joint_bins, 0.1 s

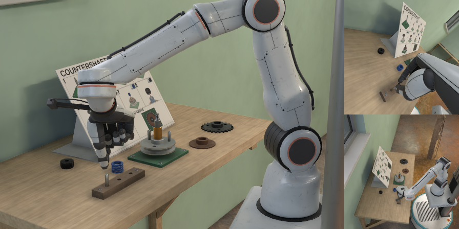R joints -31 10 108 -69 94 91, 535 110 97, 2 -7 -100, 28 -96 8, 0, tips 22 52 175, 23 80 177, 9 62 103, -14 57 92, -30 56 83. Torso joints 392. Base. Camera -124 1343 652, 34 -89 -30, -94 -35 -2

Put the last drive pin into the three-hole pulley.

128 128 128 128 128 128 3 126 121 129 127 135 129 128 128 131 128 127 131 128 128 131 128 128 128 128
